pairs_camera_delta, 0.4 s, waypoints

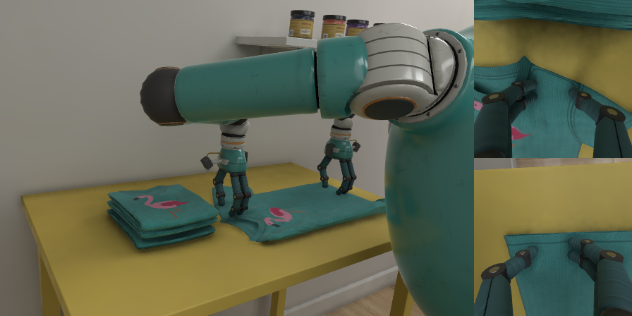R 287 85 1182, -7 97 25, 57 24 -79, 46, tips 0 -32 145, 12 31 146, -12 31 146. L -20 116 977, -7 97 25, -56 -25 79, 48, tips 0 33 146, 12 -32 147, -12 -32 147. Base. Camera 1138, 7 -96 -25

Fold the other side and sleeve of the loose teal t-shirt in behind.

R: position x=+2 y=+4 z=-1 rotation rx=-0.1 ry=-0.6 rz=+0.4 grip=-9 thumb thumb_x=+0 thumb_y=+5 thumb_z=+0 index index_x=+0 index_y=-4 index_z=+0 middle middle_x=+0 middle_y=-5 middle_z=+0 | L: position x=+1 y=+3 z=-1 rotation rx=+0.1 ry=+0.7 rz=+0.3 grip=-10 thumb thumb_x=+0 thumb_y=-5 thumb_z=+0 index index_x=+0 index_y=+5 index_z=+0 middle middle_x=+0 middle_y=+5 middle_z=+0 | base forward=-1 left=+0 turn_left=+0.0
